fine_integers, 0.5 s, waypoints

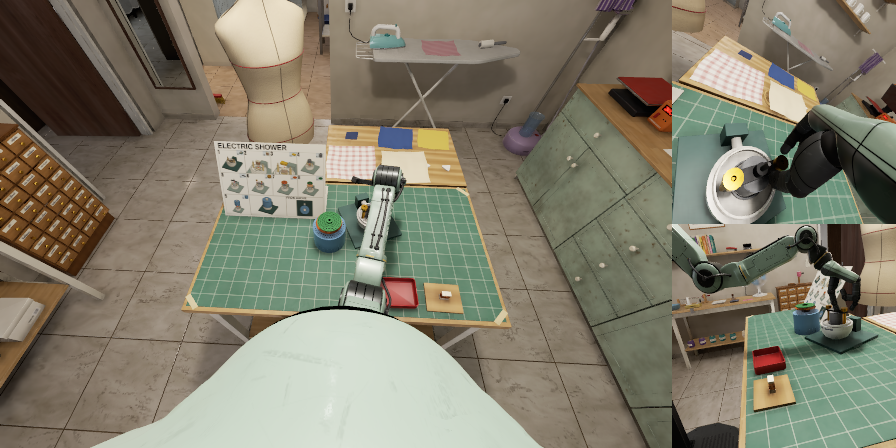R 748 -144 1003, 0 0 -100, 92 -40 0, 18, tips 19 30 149, 20 82 149, 8 52 89, -14 48 80. Camera 103 3 1750, 58 3 -81, 5 -100 0
74825,-14400,100338,-26259,-17177,12,1823,1943,2989,14890,2038,8211,14948,794,5234,8945,-1362,4826,8022

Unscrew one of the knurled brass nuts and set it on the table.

74823,-14386,100350,-26063,-17462,20,825,1952,3453,14803,2150,7321,15053,788,5237,8938,-1362,4828,8049
